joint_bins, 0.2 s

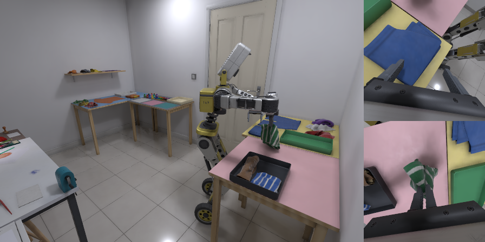R joints 93 28 -92 110 -95 86 -75, 406 -54 956, 13 3 -99, 38 92 7, 8. L joints 11 83 -32 109 110 -62 -79, 335 310 850, 1 -55 -84, -100 -2 0, 100. Torso joints 402. Base. Camera 133 -1393 1429, -27 90 -34, 96 28 -2

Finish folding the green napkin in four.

118 143 124 140 117 116 127 14 128 128 128 128 128 128 128 232 128 128 128 128
